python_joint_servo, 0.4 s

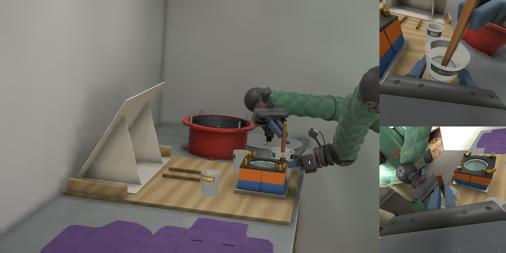R joints 89 86 -82 105 -21 85 -81, 597 -467 147, -17 91 -37, 98 19 1, 11. L joints 116 -15 -112 106 31 -72 -61, 600 -449 50, 82 -47 -32, -50 -87 0, 67. Torso joints 458. Base. Camera 1301 1446 576, -20 -96 -21, -98 19 7
right.servo_j([1.550, 1.499, -1.424, 1.838, -0.375, 1.476, -1.418])
right.gripper.move(0.011)
left.servo_j([2.032, -0.263, -1.953, 1.851, 0.539, -1.256, -1.056])
left.gripper.move(0.067)
torso.move(0.458)
base.move(0.000, 0.000, 0.000)

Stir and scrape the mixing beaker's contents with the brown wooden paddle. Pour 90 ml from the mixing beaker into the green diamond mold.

right.servo_j([1.547, 1.498, -1.420, 1.811, -0.375, 1.501, -1.427])
right.gripper.move(0.000)
left.gripper.move(0.064)
